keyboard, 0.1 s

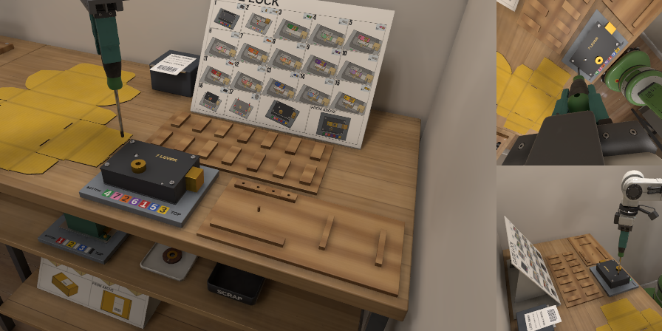R -219 264 657, 0 100 0, 47 0 -88, 31. Base. Camera 1368, 2 60 80, 100 -4 0

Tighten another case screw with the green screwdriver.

> a3 r1 s6 q4 x9
